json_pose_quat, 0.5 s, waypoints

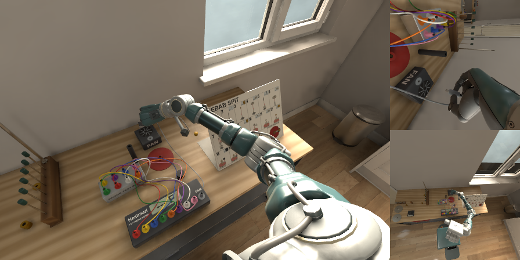R 692 -144 186, 75 -1 -66, 1 100 -1, 2, tips 18 34 107, 19 56 108, 7 45 63, -10 43 55, -22 42 50. Base. Camera 121 -44 740, 56 -33 -76, -51 -86 0
{"arm": {"position": [0.692, -0.144, 0.186], "rotation": [0.415, 0.004, 0.910, -0.005], "gripper": 0.002, "thumb": [0.018, 0.034, 0.107], "index": [0.019, 0.056, 0.108], "middle": [0.007, 0.045, 0.063], "ring": [-0.010, 0.043, 0.055], "little": [-0.022, 0.042, 0.050]}, "base": [0.000, 0.000, 0.000]}

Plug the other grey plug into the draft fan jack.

{"arm": {"position": [0.723, -0.122, 0.108], "rotation": [0.448, -0.035, 0.893, 0.013], "gripper": 0.000, "thumb": [0.019, 0.046, 0.101], "index": [0.021, 0.046, 0.102], "middle": [0.007, 0.044, 0.063], "little": [-0.022, 0.042, 0.051]}}
